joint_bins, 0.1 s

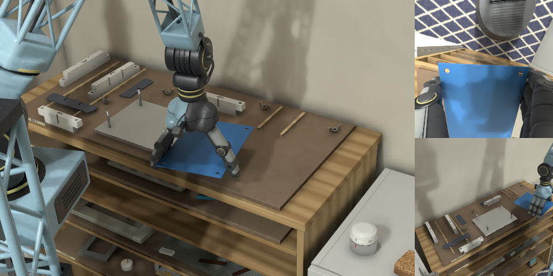R joints 64 29 28 136 -35 22 -88, 402 -272 97, 0 2 -100, 14 99 2, 152, tips 0 -94 175, 30 91 178, 0 91 178, -30 91 178. Torso joints 630. Camera -851 -687 1010, 80 25 -54, 25 -97 -6

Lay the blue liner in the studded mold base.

126 128 134 126 127 132 121 246 128 128 128 128 128 128 128 128 128 128 129 128 128
